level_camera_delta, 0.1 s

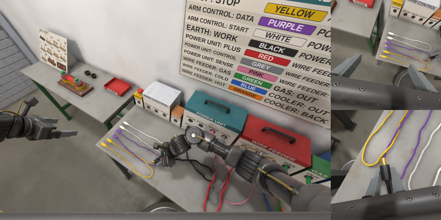R -37 773 267, -51 86 -5, -13 -2 99, 22. L -416 504 314, 27 82 51, 88 0 -48, 110. Base. Head 0 51. Camera 820, 0 78 62, 100 0 0

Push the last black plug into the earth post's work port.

R501495507500508499478 L500500500 B500500500 E500500
